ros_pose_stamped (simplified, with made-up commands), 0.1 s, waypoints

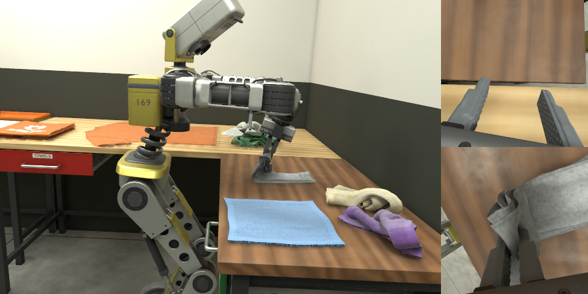R 354 -73 886, -28 4 -96, 95 -15 -28, 10. L 368 291 919, -10 -46 -88, -98 22 0, 55. Base. Camera 134 -1266 1184, 5 97 -22, 100 -4 5
right_pose: {position: {x: 0.3543, y: -0.0733, z: 0.8856}, orientation: {x: -0.752, y: -0.644, z: 0.092, w: 0.107}}
right_gripper: {position: 0.0103}
left_pose: {position: {x: 0.3680, y: 0.2911, z: 0.9189}, orientation: {x: 0.605, y: -0.759, z: 0.152, w: 0.188}}
left_gripper: {position: 0.0552}
base: {forward: 0.0000, left: 0.0000, turn_left: 0.000}

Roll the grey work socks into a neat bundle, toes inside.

right_pose: {position: {x: 0.3759, y: -0.0734, z: 0.8804}, orientation: {x: -0.714, y: -0.666, z: 0.147, w: 0.158}}
right_gripper: {position: 0.0100}
left_pose: {position: {x: 0.3681, y: 0.2913, z: 0.9192}, orientation: {x: 0.609, y: -0.756, z: 0.151, w: 0.185}}
base: {forward: 0.0004, left: 0.0000, turn_left: 0.000}
